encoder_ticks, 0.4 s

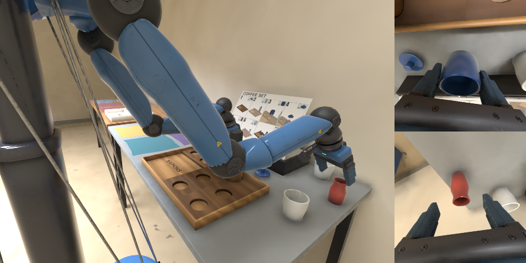R joints 14 28 83 0 -81 1, 687 -370 920, 48 -13 -87, 26 97 0, 82. L joints -19 24 87 -2 -91 4, 617 33 887, 33 -9 -94, 26 97 0, 69. Torso joints 672. Base. Camera -14 -579 1233, 53 80 -30, 84 -55 2
2209,2371,2989,2044,1125,2057,82,1827,2318,3038,2031,1016,2095,69,672,0,0,2048

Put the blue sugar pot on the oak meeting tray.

2208,2371,2988,2044,1126,2057,82,1846,2183,3236,2037,951,2076,63,672,0,0,2048
